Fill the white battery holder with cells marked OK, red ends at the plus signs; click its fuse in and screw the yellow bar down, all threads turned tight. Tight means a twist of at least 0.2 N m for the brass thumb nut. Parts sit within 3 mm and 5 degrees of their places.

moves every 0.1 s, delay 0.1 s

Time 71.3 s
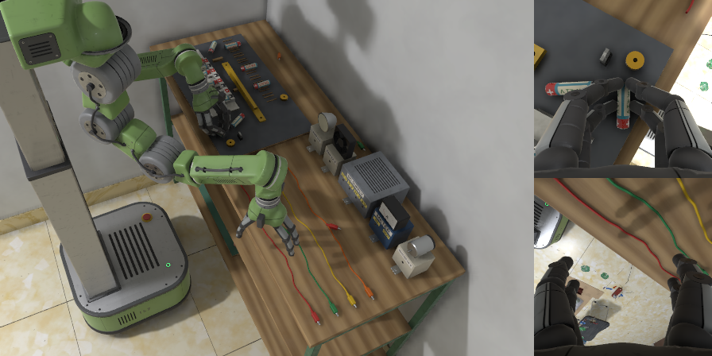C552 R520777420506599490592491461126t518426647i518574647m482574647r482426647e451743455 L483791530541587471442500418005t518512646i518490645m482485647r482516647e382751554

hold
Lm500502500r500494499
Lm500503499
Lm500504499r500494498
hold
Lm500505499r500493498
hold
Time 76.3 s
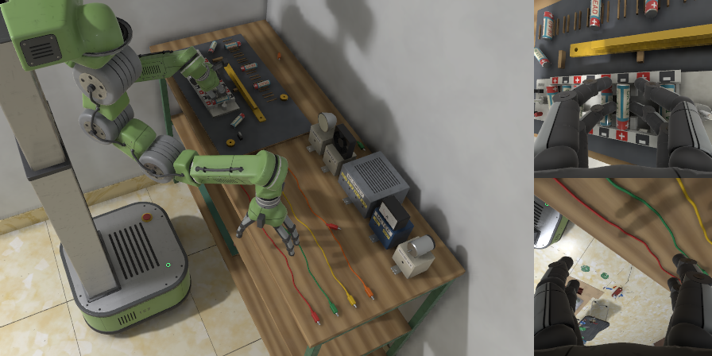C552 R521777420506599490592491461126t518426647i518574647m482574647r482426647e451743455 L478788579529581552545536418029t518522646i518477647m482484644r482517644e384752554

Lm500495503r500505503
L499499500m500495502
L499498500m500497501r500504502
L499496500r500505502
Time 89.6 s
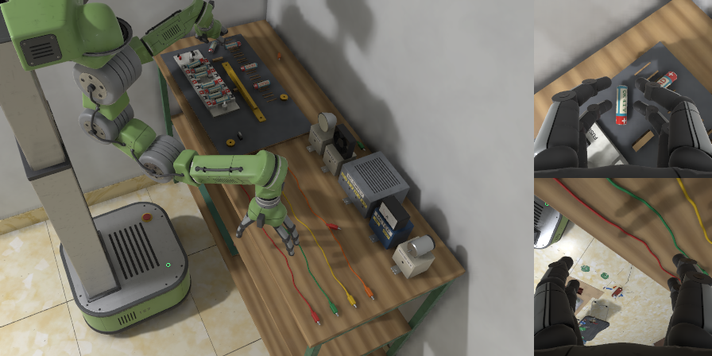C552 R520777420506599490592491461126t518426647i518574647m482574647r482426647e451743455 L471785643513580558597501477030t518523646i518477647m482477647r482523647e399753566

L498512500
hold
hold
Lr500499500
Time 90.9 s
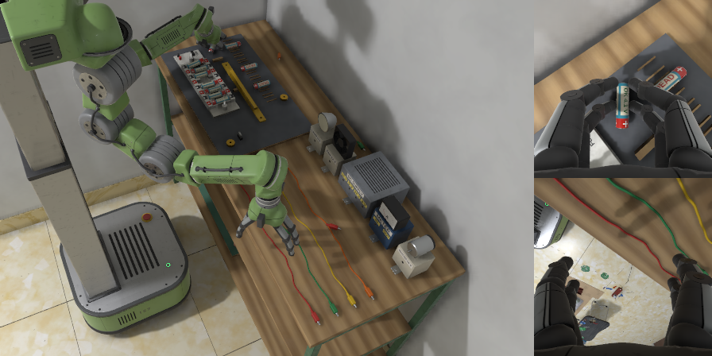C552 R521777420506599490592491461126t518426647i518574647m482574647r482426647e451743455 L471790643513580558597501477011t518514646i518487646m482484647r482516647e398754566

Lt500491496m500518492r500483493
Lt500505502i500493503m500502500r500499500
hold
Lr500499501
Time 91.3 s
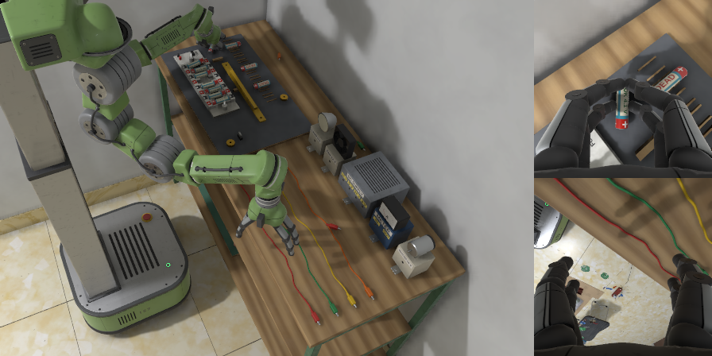C552 R520777420506599490592491461126t518426647i518574647m482574647r482426647e451743455 L470791643513580558597501477000t518509644i518495643m482485646r482514646e398754566

Lt500502501m500503500
hold
L499501501m500504499r500497499
Lm500505499r500497499
hold
Lr500496499
L499499501m500506498
L499491501
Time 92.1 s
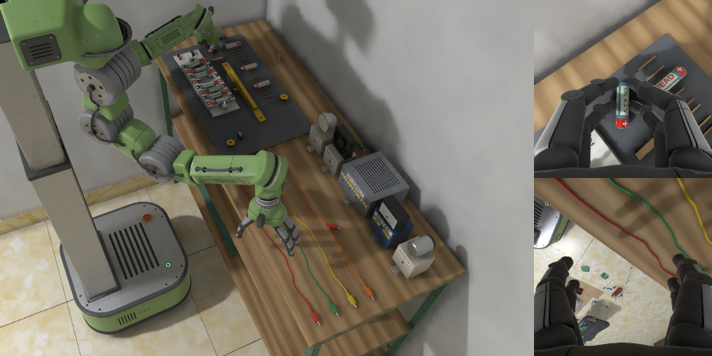C552 R520777420506599490592491461126t518426647i518574647m482574647r482426647e451743455 L471790643513580558597500477011t518514647i518487646m482484647r482515647e398754566

L499480500
L499468495501502500500m500507498r500495498
L498464486500506500500r500494498
L498473469500515500500
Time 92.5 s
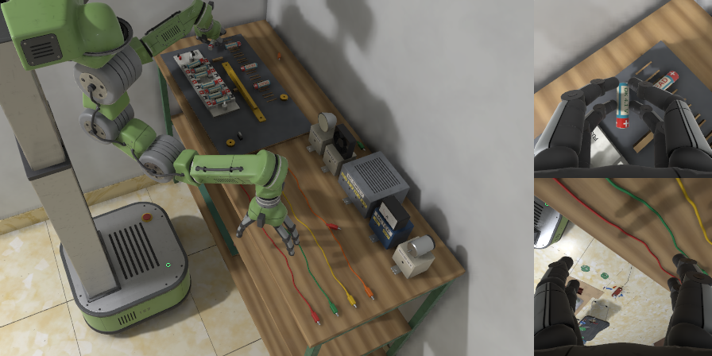C552 R521777420506599490592491461126t518426647i518574647m482574647r482426647e451743455 L471783642514580558597501476011t518514647i518487646m482485647r482516648e398753566

L498486453500523500500m500507497
L498496445500527500500r500493497
L498498443499529500500
L498500442499529500500m500507497r500492497
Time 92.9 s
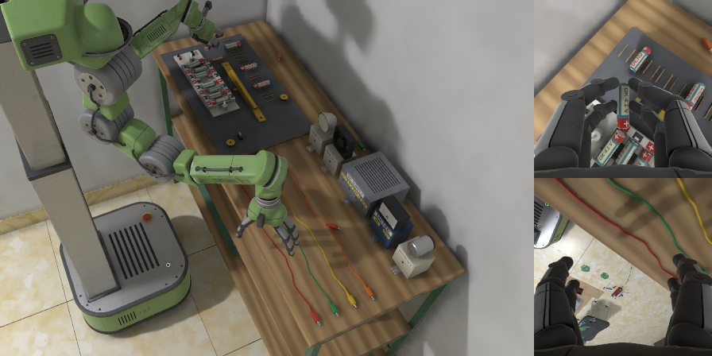C552 R520777420506599490592491461126t518426647i518574647m482574647r482426647e451743455 L470776625529580553587501451011t518514647i518487646m482486647r482516647e388753559

L498501443499528500500r500492497
L498506445499527500500m500508497r500491497
L498510450499525500500
L498515466499518500500
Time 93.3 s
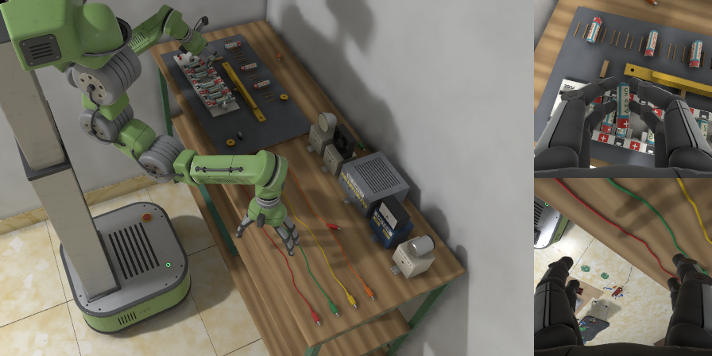C552 R520777420506599490592491461126t518426647i518574647m482574647r482426647e451742455 L470776602547580537562501421011t518514647i518487646m482485647r482515647e373753552

L499517483499509500500r500490497
L500512495
Lm500509497
Lr500490496
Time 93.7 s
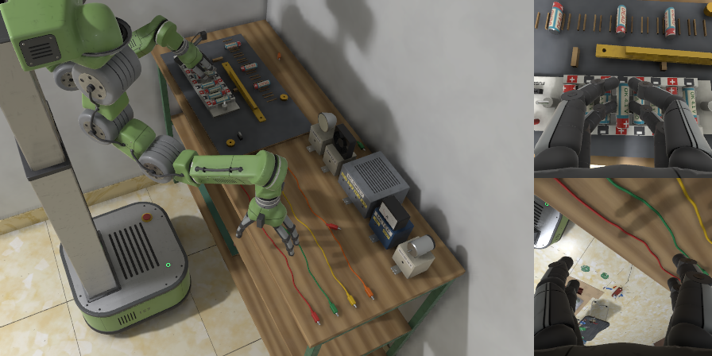C552 R520777420506599490592491461126t518426647i518574647m482574647r482426647e451743455 L469782592552581529548501412011t518514647i518487646m482485647r482515647e367754550

hold
L498500500r500489496
Lm500510496
L498503501
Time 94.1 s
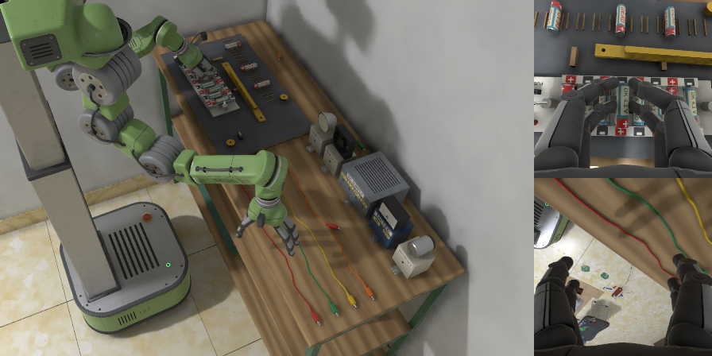C552 R520777420506599490592491461126t518426647i518574647m482574647r482426647e451743455 L469782592552581528548500412011t518514647i518487646m482485647r482515647e367754550

L498508502501501499500r500489496
L498510502m500511496
L498506501
L498502500r500488496
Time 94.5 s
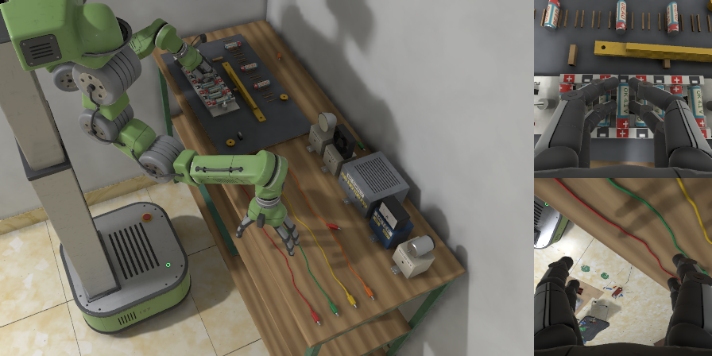C552 R520777420506599490592491461126t518426647i518574647m482574647r482426647e451743455 L469785593552580529547501412011t518514647i518487646m482485647r482515647e366754549

L497500499
Lm500512496
Lr500488495
L499500500
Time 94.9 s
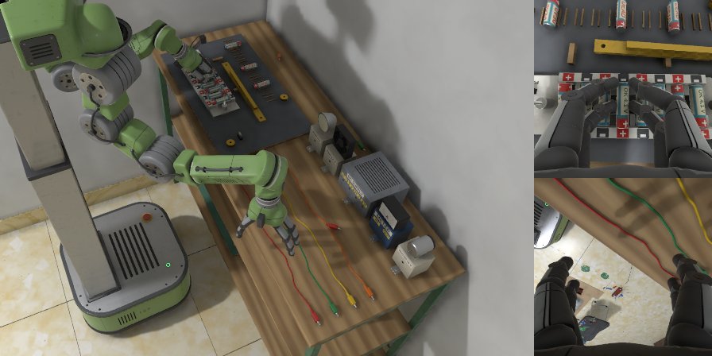C552 R520777420506599490592491461126t518426647i518574647m482574647r482426647e451743455 L469786593553580529547501412011t518514647i518487646m482485647r482515647e365754549

hold
L500499500m500513495r500487495
hold
L499499501
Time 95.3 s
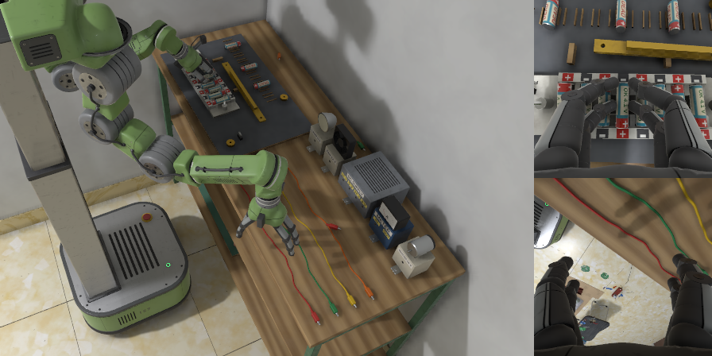C552 R520777420506599490592491461126t518426647i518574647m482574647r482426647e451743455 L469786593553580529547501412011t518514647i518487646m482485647r482514647e366754549

hold
Lm500514495
hold
Lt500503500i500497500m500511495r500490495
Lt500508500i500491501m500505496r500496496
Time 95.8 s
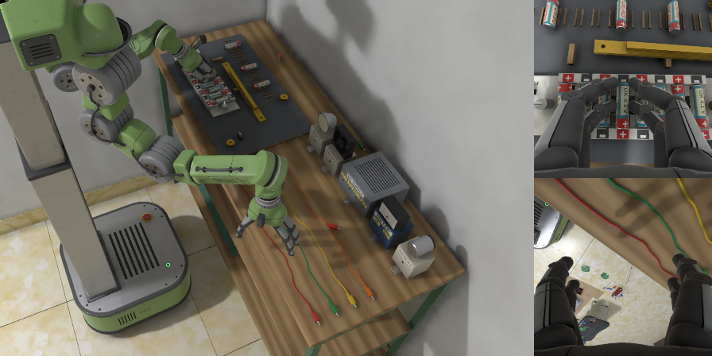C552 R520777420506599490592491461126t518426647i518574647m482574647r482426647e451743455 L469786593553580529547501412011t518514647i518487646m482485647r482514647e366754549

Lt500509500i500491500m500502496r500499496
Li500493500m500500496r500500496
Lm500499498r500501498
Lm500498499r500502499
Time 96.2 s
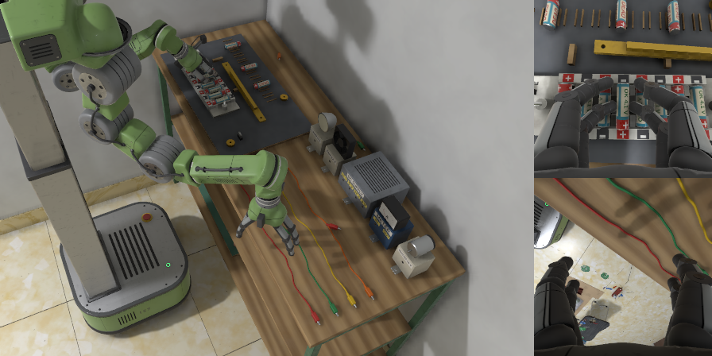C552 R520777420506599490592491461126t518426647i518574647m482574647r482426647e451743455 L469786593553580529547501412026t518521647i518480647m482485645r482516645e366754549

Li500499500m500497500r500503501
Lm500496502r500504502
Lm500495503r500505503
L499499500m500495503
